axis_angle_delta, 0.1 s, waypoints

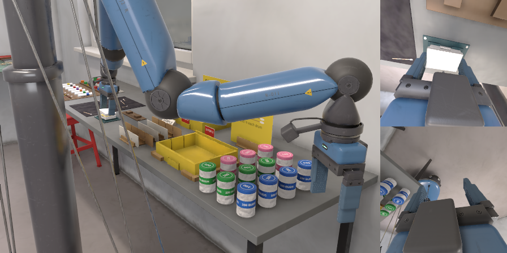R 483 -416 162, 0 0 -100, 0 -100 0, 94. L -15 686 40, -11 0 -99, 47 -88 -5, 79. Base. Camera 148 -975 511, 12 94 -32, 99 -13 -1

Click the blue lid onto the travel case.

right position: 0.0 0.0 0.0
left position: 0.2 0.0 -0.2; rotation: 0.01 -0.90 -0.44 0.5; gripper: 7.3
base: 0.0 0.0 0.0
